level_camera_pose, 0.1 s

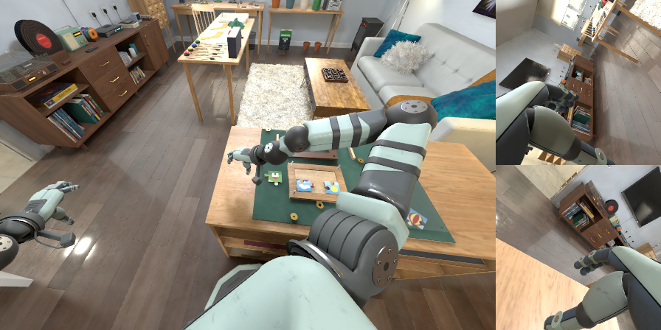R -34 504 381, -16 98 15, -83 -21 52, 69, tips 13 -2 105, 20 80 106, 6 80 105, -8 34 55. L -499 439 199, -28 90 34, 15 39 -91, 81, tips 13 10 103, 18 -89 104, 3 -89 105, -11 -90 102. Base. Head -34 52. Camera 600, 0 79 61, 100 0 0
R492626345484598515417479552069t500500500i500500500m500500500r500500500 L375610300472590534515539409081t500500500i500500500m500500500r500500500 B500500500 E500500

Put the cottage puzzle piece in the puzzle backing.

R495626345489598519434479572069t500501500r500500499
